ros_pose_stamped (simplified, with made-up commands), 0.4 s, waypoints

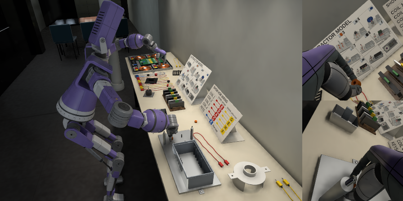R 449 -310 27, 1 2 -100, 37 93 3, 13, tips 15 28 124, 15 68 125, 7 44 64, -10 42 58. L 540 323 272, 0 0 -100, -99 15 0, 4, tips 18 -33 124, 17 -59 126, 6 -45 63, -10 -43 56. Base. Camera 198 -1318 883, 12 86 -49, 98 -17 -6
right_pose: {position: {x: 0.4487, y: -0.3103, z: 0.0272}, orientation: {x: 0.187, y: 0.982, z: 0.012, w: 0.005}}
right_gripper: {position: 0.0131}
right_thumb: {thumb_x: 0.0153, thumb_y: 0.0282, thumb_z: 0.1242}
right_index: {index_x: 0.0152, index_y: 0.0681, index_z: 0.1254}
right_middle: {middle_x: 0.0069, middle_y: 0.0445, middle_z: 0.0641}
right_ring: {ring_x: -0.0100, ring_y: 0.0422, ring_z: 0.0582}
left_pose: {position: {x: 0.5399, y: 0.3230, z: 0.2722}, orientation: {x: 0.654, y: -0.757, z: -0.001, w: 0.001}}
left_gripper: {position: 0.0039}
left_thumb: {thumb_x: 0.0176, thumb_y: -0.0332, thumb_z: 0.1242}
left_index: {index_x: 0.0166, index_y: -0.0591, index_z: 0.1257}
left_middle: {middle_x: 0.0064, middle_y: -0.0450, middle_z: 0.0627}
left_ring: {ring_x: -0.0100, ring_y: -0.0433, ring_z: 0.0556}
base: {forward: 0.0000, left: 0.0000, turn_left: 0.000}

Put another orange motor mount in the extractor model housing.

right_pose: {position: {x: 0.4497, y: -0.3100, z: 0.0347}, orientation: {x: 0.187, y: 0.982, z: 0.012, w: 0.005}}
right_gripper: {position: 0.0211}
right_thumb: {thumb_x: 0.0153, thumb_y: 0.0215, thumb_z: 0.1240}
right_index: {index_x: 0.0153, index_y: 0.0707, index_z: 0.1256}
right_middle: {middle_x: 0.0064, middle_y: 0.0438, middle_z: 0.0730}
right_ring: {ring_x: -0.0100, ring_y: 0.0409, ring_z: 0.0647}
left_pose: {position: {x: 0.5400, y: 0.3230, z: 0.2721}, orientation: {x: 0.654, y: -0.757, z: -0.001, w: 0.001}}
left_gripper: {position: 0.0000}
left_thumb: {thumb_x: 0.0176, thumb_y: -0.0492, thumb_z: 0.1182}
left_index: {index_x: 0.0188, index_y: -0.0424, index_z: 0.1195}
left_middle: {middle_x: 0.0064, middle_y: -0.0450, middle_z: 0.0626}
left_ring: {ring_x: -0.0100, ring_y: -0.0433, ring_z: 0.0555}
